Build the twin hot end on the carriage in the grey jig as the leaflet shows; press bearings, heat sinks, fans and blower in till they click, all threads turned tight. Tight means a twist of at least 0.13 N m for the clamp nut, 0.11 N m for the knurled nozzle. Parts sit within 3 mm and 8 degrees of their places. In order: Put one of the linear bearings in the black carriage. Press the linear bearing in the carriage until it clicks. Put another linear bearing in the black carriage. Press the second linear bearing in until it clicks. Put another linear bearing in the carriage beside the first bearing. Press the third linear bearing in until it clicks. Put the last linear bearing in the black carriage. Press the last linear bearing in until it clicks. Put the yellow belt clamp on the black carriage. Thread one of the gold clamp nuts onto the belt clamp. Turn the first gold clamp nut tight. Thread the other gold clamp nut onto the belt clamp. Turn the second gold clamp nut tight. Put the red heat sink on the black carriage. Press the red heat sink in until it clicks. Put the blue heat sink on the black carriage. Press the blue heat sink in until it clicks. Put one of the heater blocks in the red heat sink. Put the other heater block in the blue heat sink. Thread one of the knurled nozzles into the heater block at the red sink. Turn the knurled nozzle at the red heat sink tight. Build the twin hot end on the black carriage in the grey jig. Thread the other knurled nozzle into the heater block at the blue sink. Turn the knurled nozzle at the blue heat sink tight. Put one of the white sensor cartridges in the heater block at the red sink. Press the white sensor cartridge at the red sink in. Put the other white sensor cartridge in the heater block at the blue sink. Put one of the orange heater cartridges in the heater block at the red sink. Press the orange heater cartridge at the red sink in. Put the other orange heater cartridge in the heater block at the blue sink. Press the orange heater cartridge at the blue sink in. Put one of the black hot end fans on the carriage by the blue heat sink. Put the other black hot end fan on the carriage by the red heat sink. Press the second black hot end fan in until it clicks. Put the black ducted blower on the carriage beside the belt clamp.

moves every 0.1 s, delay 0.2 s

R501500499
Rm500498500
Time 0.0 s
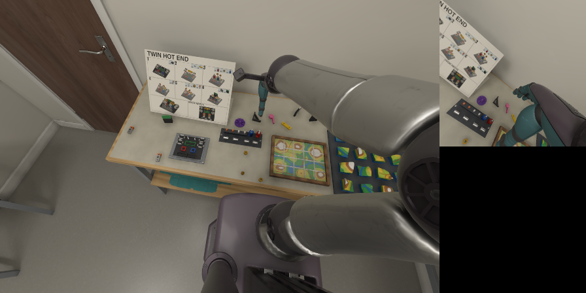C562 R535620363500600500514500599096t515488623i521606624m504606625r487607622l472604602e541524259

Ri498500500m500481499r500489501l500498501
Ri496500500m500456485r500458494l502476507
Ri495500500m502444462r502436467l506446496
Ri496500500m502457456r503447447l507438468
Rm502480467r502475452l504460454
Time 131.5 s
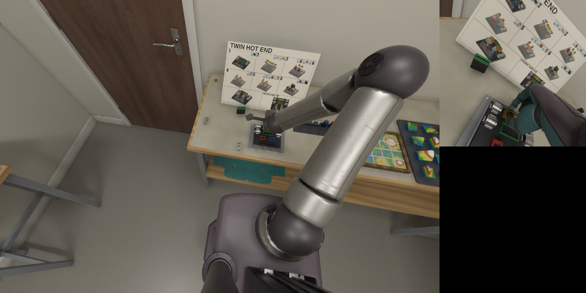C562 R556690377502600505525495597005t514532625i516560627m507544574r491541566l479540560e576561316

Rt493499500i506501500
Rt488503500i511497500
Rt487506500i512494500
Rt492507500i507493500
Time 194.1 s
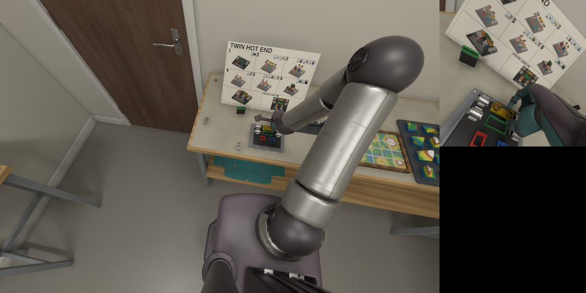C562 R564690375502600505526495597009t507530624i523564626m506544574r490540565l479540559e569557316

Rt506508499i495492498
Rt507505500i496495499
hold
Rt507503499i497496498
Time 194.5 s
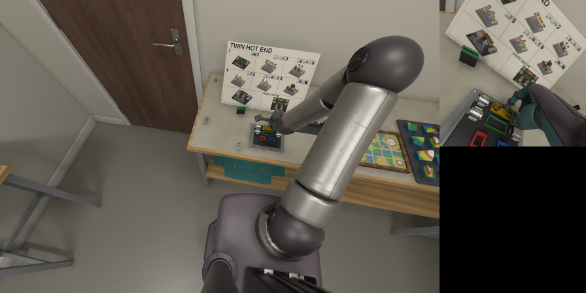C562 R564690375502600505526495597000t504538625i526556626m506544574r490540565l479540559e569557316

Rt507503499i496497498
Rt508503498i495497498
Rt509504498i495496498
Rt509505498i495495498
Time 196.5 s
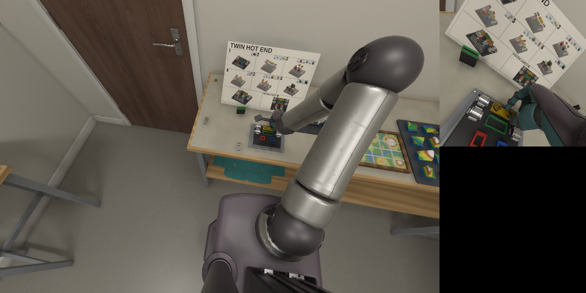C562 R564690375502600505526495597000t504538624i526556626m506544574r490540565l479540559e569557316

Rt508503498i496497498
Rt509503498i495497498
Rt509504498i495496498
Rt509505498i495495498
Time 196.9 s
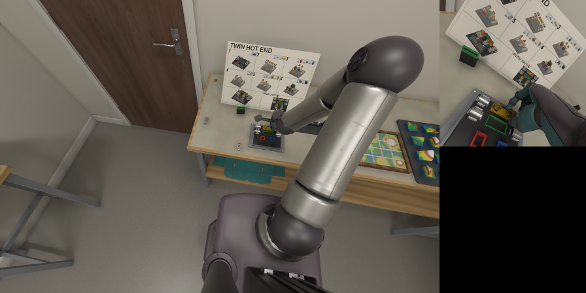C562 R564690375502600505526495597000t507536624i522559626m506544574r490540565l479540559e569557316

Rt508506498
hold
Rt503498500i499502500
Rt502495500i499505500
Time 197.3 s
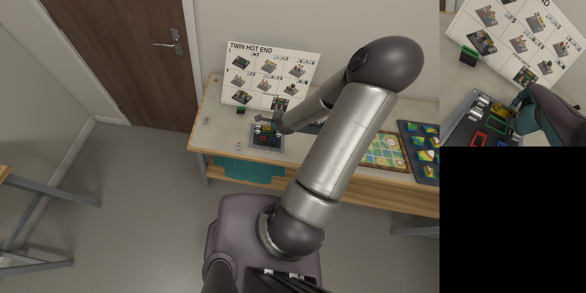C562 R564690375502600505526495597004t513534624i516561626m506544574r490540565l479540559e569557316

Rt500495500i500504500
Rt494497500i505502500
Rt489502500i510498500
Rt486506500i512495500
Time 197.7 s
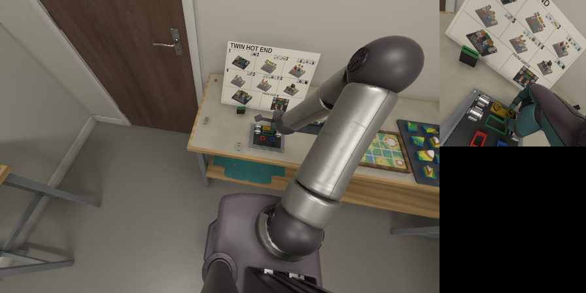C562 R564690375502600505526495597009t516530624i515564626m506544574r490540565l479540559e569557316

Rt490507500i508494500
Rt497508500i502493499
Rt504508500i497492499
Rt507508499i496492498
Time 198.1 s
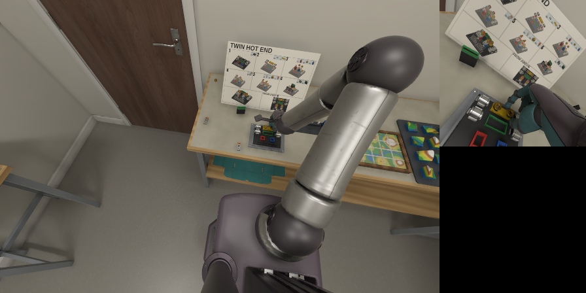C562 R564690375502600505526495597003t502534624i528560626m506544574r490540565l479540559e569557316

Rt507504500i497495499
Ri497496499
Rt507503499i497497498
Rt508503499i496497498
Rt509503498i495497498
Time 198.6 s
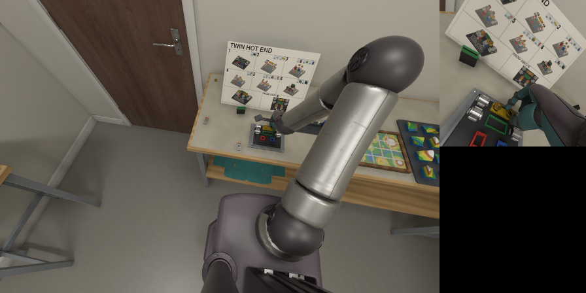C562 R564690375502600505526495597000t505538624i526556626m506544574r490540565l479540559e569557316

Rt509504498i494496498
Rt509505498i495495498
Rt508506498i496494498
Rt507507498
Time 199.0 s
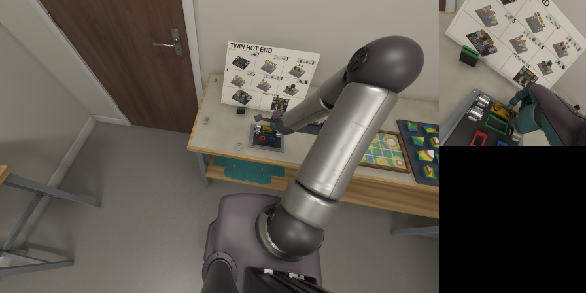C562 R564690375502600505526495597002t508535624i521559626m506544574r490540565l479540559e569557316

Rt504499500i499501500
Rt502496500i499504500
Rt501495500i500504500
Rt496497500i502503500
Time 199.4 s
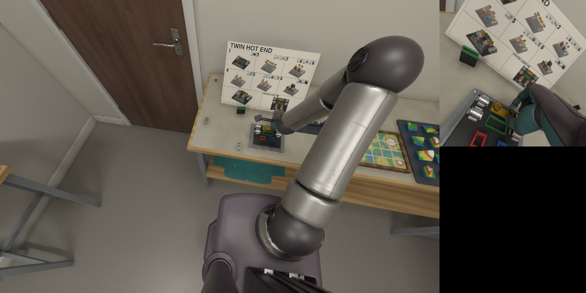C562 R564690375502600505526495597004t515533624i515561626m506544574r490540565l479540559e569557316

Rt491500500i508500500
Rt487504500i512496500
Rt488506500i511494500
Rt494507500i505494500
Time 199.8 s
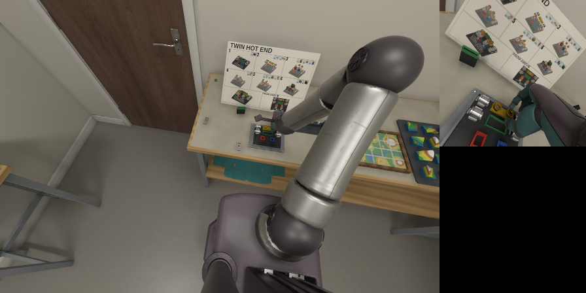C562 R564690375502600505526495597010t513529624i518565626m506544574r490540565l479540559e569557316

Rt501508500i499493499
Rt506509499i495492498
Rt508506500
hold
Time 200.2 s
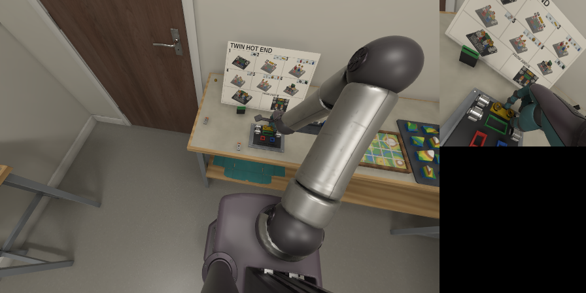C562 R564690375502600505526495597000t502536624i528558626m506544574r490540565l479540559e569557316

Rt506503500i497496499
Rt507503499i496496499
Rt508503498i495497498
R501500499t509503498i495496498
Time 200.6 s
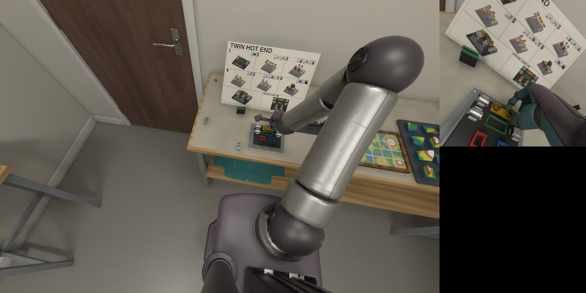C562 R564690375502600505526495597000t505538625i525557626m506544574r490540565l479540559e569557316

Rt509505498i495495498
Rt509506498
Ri498494498
Rt504500500i498500500
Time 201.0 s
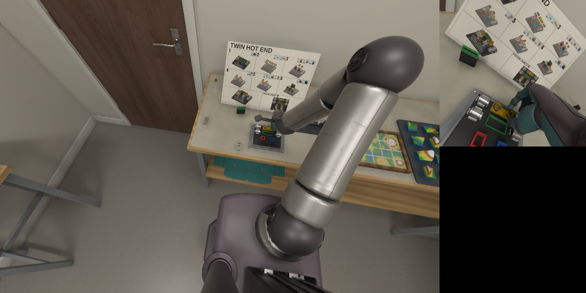C562 R564690375502600505526495597003t510534624i519560626m506544574r490540565l479540559e569557316

Rt503497500i499503500
Rt503495500i499505500
Rt500496500i501504500
Rt493498500i506502500
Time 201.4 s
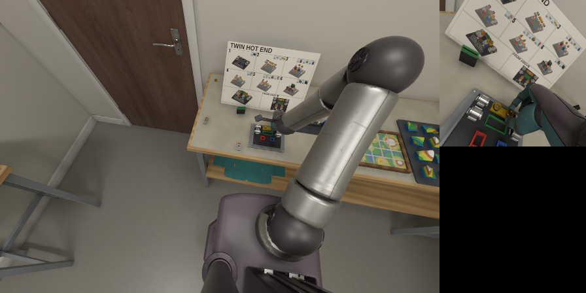C562 R564690375502600505526495597005t514533624i516561626m506544574r490540565l479540559e570557316

Rt488503500i511497500
Rt486506500i512494500
Rt491507499i507493499
Rt499508500i501493499
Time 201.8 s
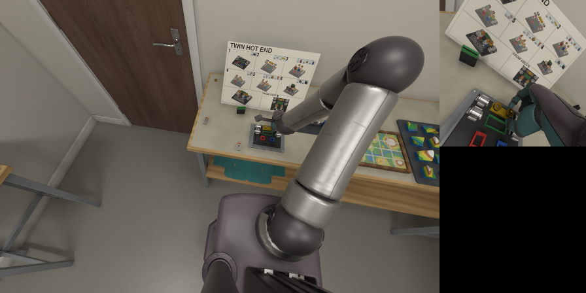C562 R564690375502600505526495597011t512529625i519565626m506544574r490540565l479540559e569557316

Rt505509499i496492498
Rt507508499i495492498
Rt506504500i496495499
Rt506503500i497496499
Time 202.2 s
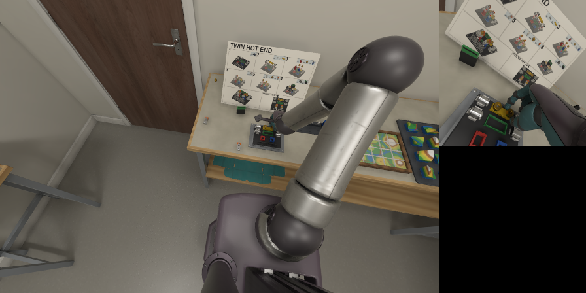C562 R564690375502600505526495597000t503538624i527556625m506544574r490540565l479540559e569557316

Rt507503499i497496498
Rt508503499i496497498
R500500499t509503498i496496498
Rt509504498i495496498
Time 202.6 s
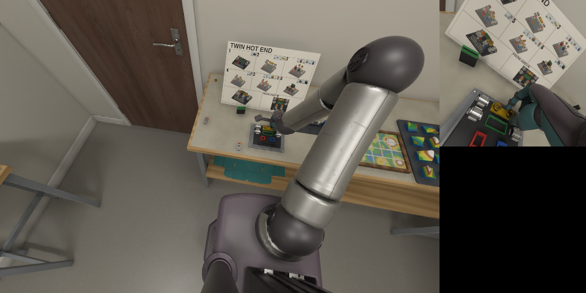C562 R564690375502600505526495597000t505537625i524557626m506544574r490540565l479540559e569557316

Rt509505498i495495498
Rt508506498
Rt507507498
Rt504499500i499502500
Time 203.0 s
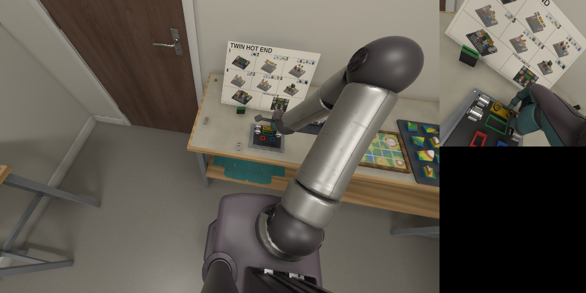C562 R564690375502600505526495597003t511534624i518560626m506544574r490540565l479540559e569557316

Rt503496500i499505500
Rt501495500
Rt495497500i503503500
Rt489501500i509499500
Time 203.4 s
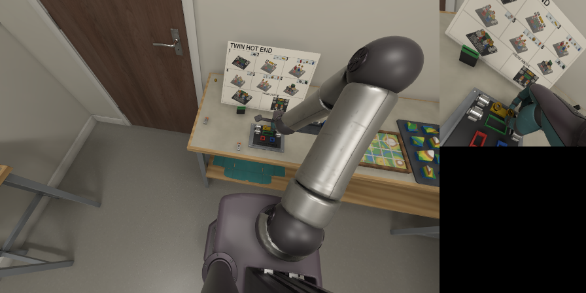C562 R564690375502600505526495597005t516533624i516562626m506544574r490540565l479540559e569557316

Rt486505500i512495500
Rt489507500i510493500
Rt496507500i504493500
Rt503508500i498493499
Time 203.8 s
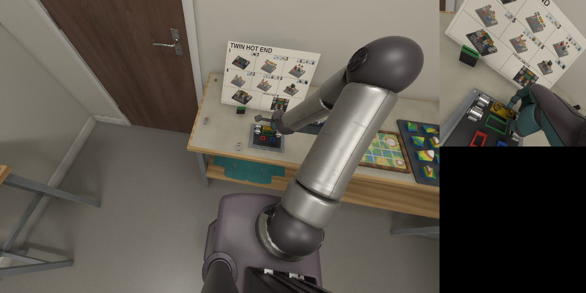C562 R564690375502600505526495597008t507531624i524564626m506544574r490540565l479540559e569557316

Rt506508499i495492498
Rt507505500i496495499
hold
Rt507503499i497496498
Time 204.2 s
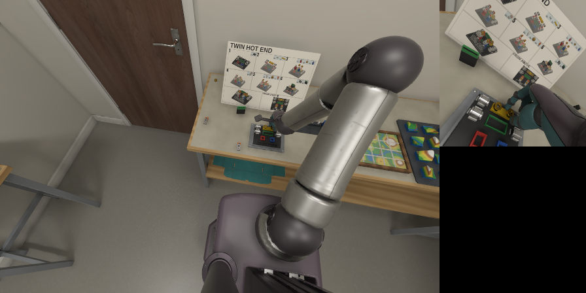C562 R564690375502600505526495597000t503538625i527556626m506544574r490540565l479540559e569557316

Rt507503499i496497498
Rt508503499i495497498
Rt509504498i495496498
Rt509505498i495495498
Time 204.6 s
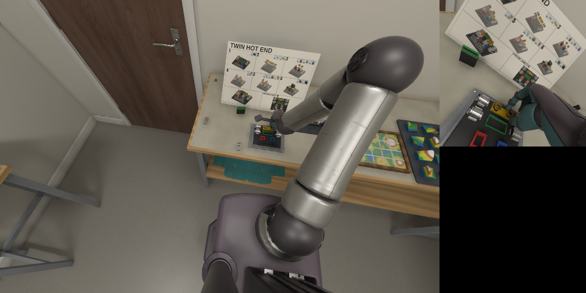C562 R564690375502600505526495597000t506537624i524558626m506544574r490540565l479540559e569557316

Rt509506498
Rt508507498i498494498
Rt504499500i498501500
Rt503497500i498504500
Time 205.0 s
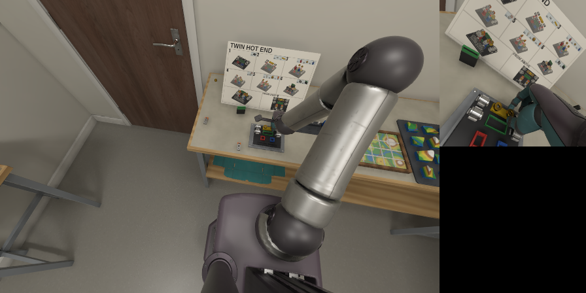C562 R564690375502600505526495597004t512534624i517560626m506544574r490540565l479540559e569557316

Rt502495500i499505500
Rt498497500i502503500
Rt492499500i507501500
Rt487504500i511497500
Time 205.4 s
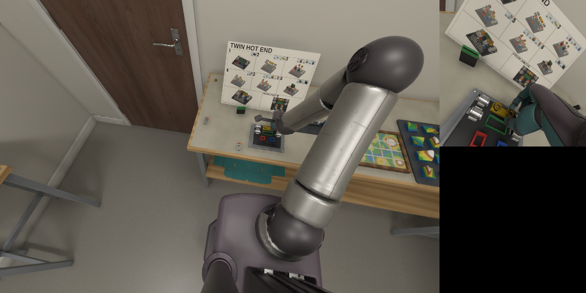C562 R564690375502600505526495597007t516531625i515563626m506544574r490540565l479540559e569557316

Rt487506500i511494500
Rt493507500i507493500
Rt500508499i500493499
Rt506509499i496492498
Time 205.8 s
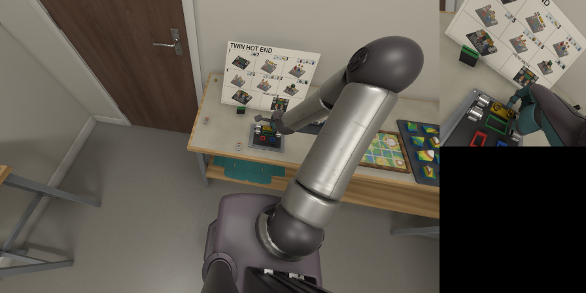C562 R564690375502600505526495597008t506531625i524563626m506544574r490540565l479540559e569557316

Rt507508499i495492498
Rt507504500i497496499
Ri497496499
Rt507503499i496497498
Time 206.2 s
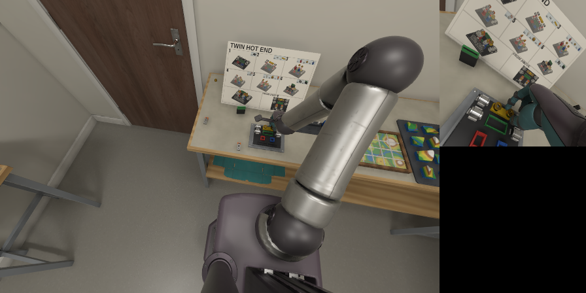C562 R564690375502600505526495597000t504538624i526556626m506544574r490540565l479540559e569557316

Rt508503499i496497498
Rt509503498i495496498
Rt509504498i495496498
Rt509505498i495495498
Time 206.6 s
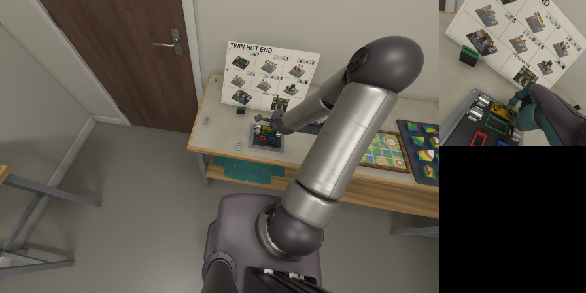C562 R564690375502600505526495597000t506537625i523558626m506544574r490540565l479540559e569557316

Rt508506498
Rt507507498
Rt503498500i499502500
Rt502495500i499505500
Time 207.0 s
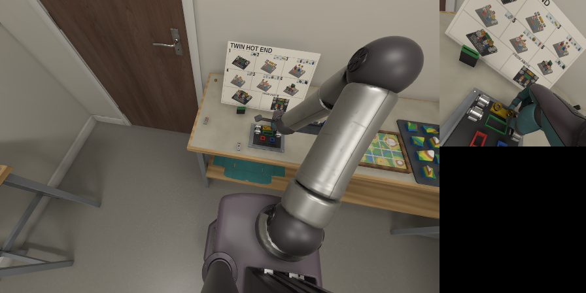C562 R564690375502600505526495597004t513533624i516561626m506544574r490540565l479540559e569557316

Rt500495500i500505500
Rt495498500i505503500
Rt489502500i510499500
Rt486506500i512495500
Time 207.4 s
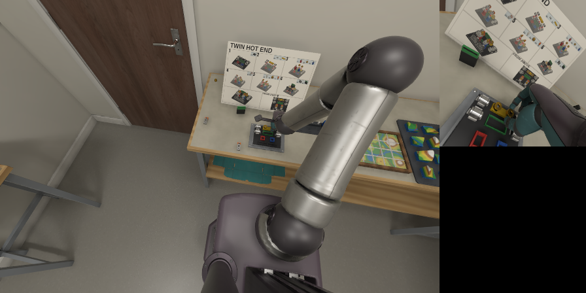C562 R564690375502600505526495597010t516530624i515564626m506544574r490540565l479540559e569557316

Rt490507500i509493500
Rt497508500i503493500
Rt504508500i497492499
Rt507508499i495492498
